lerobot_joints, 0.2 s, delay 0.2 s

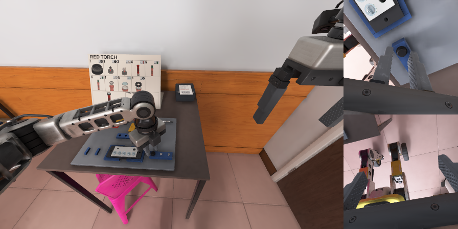R joints 129 57 -92 123 -55 103 -110, 301 -206 313, 0 0 -100, 0 -100 0, 110. L joints 64 33 -73 112 70 -100 122, 381 98 58, 0 0 -100, 74 -67 0, 25. Torso joints 380. Base. Camera 124 5 462, 75 5 -66, 6 -100 0
{"right_j1.pos": 128.8, "right_j2.pos": 57.0, "right_j3.pos": -92.2, "right_j4.pos": 123.2, "right_j5.pos": -55.1, "right_j6.pos": 103.1, "right_j7.pos": -110.0, "right_grip.pos": 100, "left_j1.pos": 63.8, "left_j2.pos": 32.7, "left_j3.pos": -73.0, "left_j4.pos": 112.1, "left_j5.pos": 70.5, "left_j6.pos": -99.9, "left_j7.pos": 122.0, "left_grip.pos": 22, "t1.pos": 380.5, "forward.pos": 0.0, "left.pos": 0.0, "turn_left.pos": 0.0}

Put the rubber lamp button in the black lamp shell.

{"right_j1.pos": 128.8, "right_j2.pos": 57.0, "right_j3.pos": -92.2, "right_j4.pos": 123.2, "right_j5.pos": -55.1, "right_j6.pos": 103.1, "right_j7.pos": -110.0, "right_grip.pos": 100, "left_j1.pos": 63.9, "left_j2.pos": 32.3, "left_j3.pos": -73.3, "left_j4.pos": 111.7, "left_j5.pos": 70.4, "left_j6.pos": -99.7, "left_j7.pos": 120.0, "left_grip.pos": 22, "t1.pos": 380.5, "forward.pos": -0.3, "left.pos": 0.0, "turn_left.pos": 0.0}
